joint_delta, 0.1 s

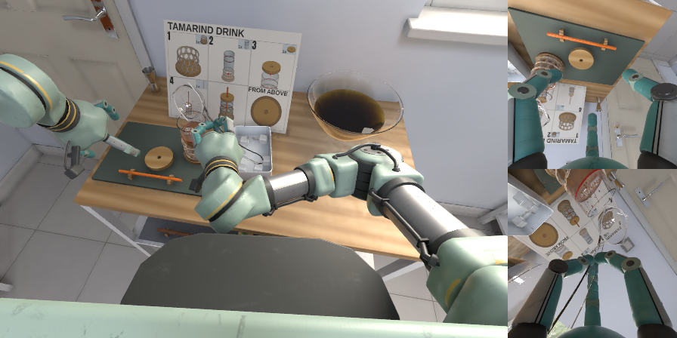R joints 60 3 -93 121 33 -133 113, 485 111 221, 94 22 -26, 17 36 92, 0, tips 0 -5 145, 11 6 145, -5 3 145. L joints -36 137 6 131 65 -38 46, 450 347 199, 42 3 -90, -53 82 -22, 100, tips 0 58 147, 50 -29 147, -50 -29 147. Torso joints 405. Base. Head 3 56. Camera 97 6 628, 56 3 -83, 5 -100 0

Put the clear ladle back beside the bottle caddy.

R499517586530592507488538t500528478i466480468m534481465 L500500500500500500501500t500500500i500500500m500500500 B500500500
